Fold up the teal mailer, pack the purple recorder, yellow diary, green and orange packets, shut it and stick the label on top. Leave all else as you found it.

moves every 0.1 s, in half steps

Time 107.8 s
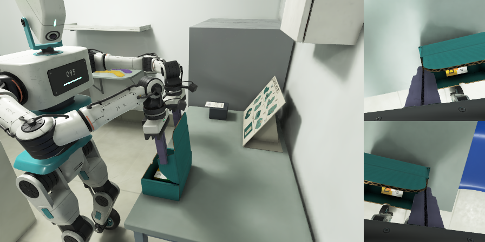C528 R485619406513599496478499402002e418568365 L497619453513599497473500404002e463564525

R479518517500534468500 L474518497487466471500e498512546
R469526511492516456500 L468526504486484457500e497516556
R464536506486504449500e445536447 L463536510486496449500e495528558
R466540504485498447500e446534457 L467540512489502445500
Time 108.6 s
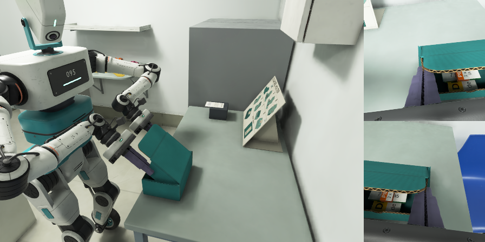C528 R474635409577560480473503404002e399586351 L485635456577560480477497403002e461578538

R492528500491498472500 L492528504493500470500
R496510498496500490500
hold
hold
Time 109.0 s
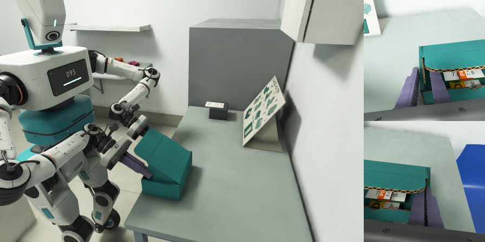C528 R473638409582553479474503404002e396592352 L485638456582553479477497403022e459584537

hold
hold
hold
hold
hold
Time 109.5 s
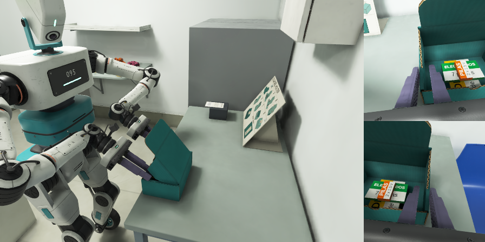C528 R473638409582553479474503404022e396592352 L485638456582553479477497403022e459584536

R486488503501500512500 L470478509511502525500
R470478509505498526500 L443460515518506547500e511444513
R463472510504496532500 L455466512512506535500
R466476508505496530500 L484486507507504516500
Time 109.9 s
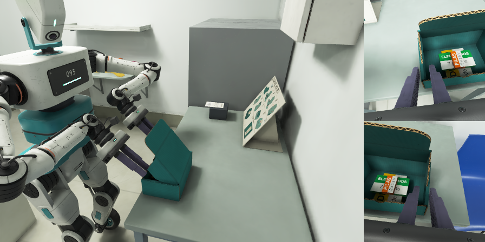C528 R468634411573566482475501403022e398587351 L477632458568571482475499403022e461576539

R480484505503498520500 L501490524517510523500
R492494498502500510500 L504478542526522535478
R493498482507498514500e481476479 L502466544530530540500
R490498465513496523500e458462458 L500458536530536534500
